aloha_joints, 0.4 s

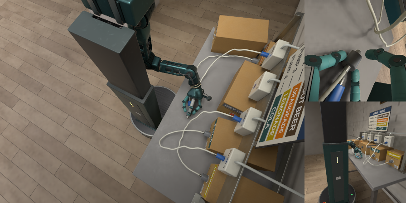R joints 79 -10 103 -34 -59 143, -37 -323 30, -83 -14 -54, -41 81 42, 43, tips 0 -28 152, 27 16 152, -25 15 152. Torso joints 716. Base. Camera -337 -364 1028, 23 26 -94, 50 -86 -11
[1.379, -0.175, 1.793, -0.599, -1.036, 2.492, 0.29, 0.000, -0.028, 0.152, 0.027, 0.016, 0.152, -0.025, 0.015, 0.152, 0.716, 0.000, 0.000, 0.000]

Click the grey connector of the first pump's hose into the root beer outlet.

[1.390, -0.174, 1.767, -0.600, -1.007, 2.497, 0.21, 0.000, -0.024, 0.153, 0.021, 0.013, 0.152, -0.022, 0.013, 0.152, 0.716, 0.000, 0.000, 0.000]
